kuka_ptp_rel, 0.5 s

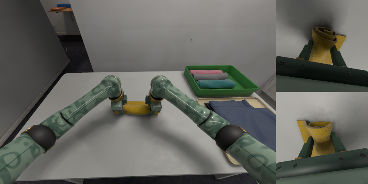R joints 59 16 -52 89 83 -119 1, 554 -73 25, 16 10 -98, -99 -1 -16, 48. L joints 59 18 -53 90 82 -116 -1, 562 89 25, 18 -10 -98, 98 1 18, 48. Torso joints 237. Base. Head 0 45. Camera 192 0 523, 71 0 -71, 0 -100 0

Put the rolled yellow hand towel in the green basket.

R: PTP_REL {A1 -0.46, A2 0.02, A3 -0.10, A4 -0.03, A5 -1.17, A6 0.97, A7 -0.64}
R: GRIP(33.8)
L: PTP_REL {A1 -0.18, A2 -0.23, A3 -0.19, A4 -0.59, A5 -0.58, A6 0.42, A7 -0.44}
L: GRIP(30.9)
